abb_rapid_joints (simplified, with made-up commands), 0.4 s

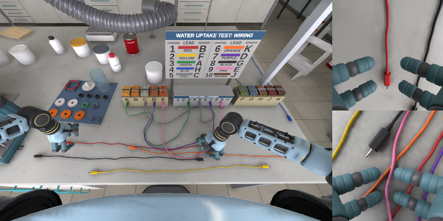R joints 27 58 -63 112 68 -73 7, 316 -192 -1, -19 22 -96, 77 64 0, 15, tips 19 -16 109, 19 15 109, -19 15 109, -19 -15 109. L joints 18 87 -50 104 78 -60 18, 353 449 37, 0 0 -100, -100 3 0, 29, tips 19 22 109, 19 -23 109, -19 -22 109, -19 22 109. Torso joints 856. Base. Head 0 56. Camera 123 1 644, 56 0 -83, 0 -100 0
T_ROB_R: MoveAbsJ [27.1,58.2,-62.6,112.5,68.4,-72.9,6.6], v10, fine, tool0;
T_ROB_R: g_MoveTo 14.9;
T_ROB_R: Set_thumb [18.6,-15.7,108.9];
T_ROB_R: Set_index [18.6,15.4,108.9];
T_ROB_R: Set_middle [-18.6,15.4,108.8];
T_ROB_R: Set_ring [-18.6,-15.1,108.8];
T_ROB_L: MoveAbsJ [18.0,87.2,-50.4,104.4,78.3,-59.7,17.5], v10, fine, tool0;
T_ROB_L: g_MoveTo 28.8;
T_ROB_L: Set_thumb [18.6,22.5,108.8];
T_ROB_L: Set_index [18.6,-22.6,109.0];
T_ROB_L: Set_middle [-18.6,-22.4,108.9];
T_ROB_L: Set_ring [-18.6,22.5,108.7];
Set_torso [856.4];
Set_base [0.0,0.0,0.0];
Set_head [0.0,56.2];

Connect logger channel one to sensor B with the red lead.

T_ROB_R: MoveAbsJ [27.0,58.1,-62.7,112.1,68.3,-72.7,6.5], v10, fine, tool0;
T_ROB_R: g_MoveTo 4.9;
T_ROB_R: Set_thumb [18.6,-10.7,108.9];
T_ROB_R: Set_index [18.6,10.4,108.9];
T_ROB_R: Set_middle [-18.6,10.5,108.7];
T_ROB_R: Set_ring [-18.6,-10.0,108.7];
T_ROB_L: MoveAbsJ [18.1,87.1,-50.3,104.4,78.3,-59.8,17.5], v10, fine, tool0;
T_ROB_L: Set_index [18.6,-22.2,108.8];
T_ROB_L: Set_middle [-18.6,-22.4,108.8];
T_ROB_L: Set_ring [-18.6,22.6,108.6];
Set_head [0.2,56.1];
